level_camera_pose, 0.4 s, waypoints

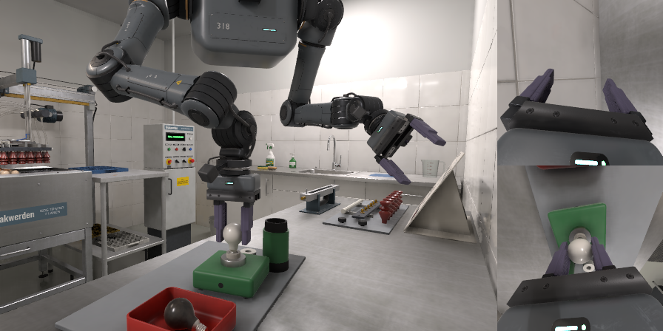R -27 180 578, 0 100 0, -96 0 29, 42. L 351 28 617, 26 58 -77, -35 80 48, 94. Base. Camera 282, 0 7 100, 100 -1 0
R493545395500600500404500529042 L588507404526558423465580548094 B500500500

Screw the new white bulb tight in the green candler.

R493545395500600500463500593036
